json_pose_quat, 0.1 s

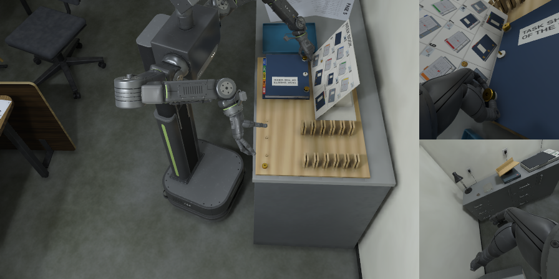R 496 -343 517, 83 20 -53, -4 -91 -41, 81, tips 13 -10 103, 18 89 104, 3 90 105, -11 90 102, -24 88 86. L 409 534 42, -2 3 -100, -91 41 3, 14, tips 15 -21 90, 14 -58 91, 5 -38 53, -8 -34 48, -19 -34 44. Base. Camera 765 -1049 1624, -31 48 -82, 89 44 -8
{"right": {"position": [0.496, -0.343, 0.517], "rotation": [0.176, -0.866, 0.117, -0.452], "gripper": 0.081, "thumb": [0.013, -0.010, 0.103], "index": [0.018, 0.089, 0.104], "middle": [0.003, 0.090, 0.105], "ring": [-0.011, 0.090, 0.102], "little": [-0.024, 0.088, 0.086]}, "left": {"position": [0.409, 0.534, 0.042], "rotation": [0.000, 0.543, -0.840, -0.015], "gripper": 0.014, "thumb": [0.015, -0.021, 0.090], "index": [0.014, -0.058, 0.091], "middle": [0.005, -0.038, 0.053], "ring": [-0.008, -0.034, 0.048], "little": [-0.019, -0.034, 0.044]}, "base": [0.000, 0.000, 0.000]}

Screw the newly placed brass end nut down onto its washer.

{"right": {"rotation": [0.177, -0.866, 0.118, -0.452]}, "left": {"position": [0.410, 0.533, 0.045], "rotation": [0.000, 0.772, -0.635, -0.010], "gripper": 0.015, "thumb": [0.015, -0.020, 0.090], "middle": [0.005, -0.037, 0.053], "ring": [-0.008, -0.035, 0.047], "little": [-0.018, -0.034, 0.044]}}
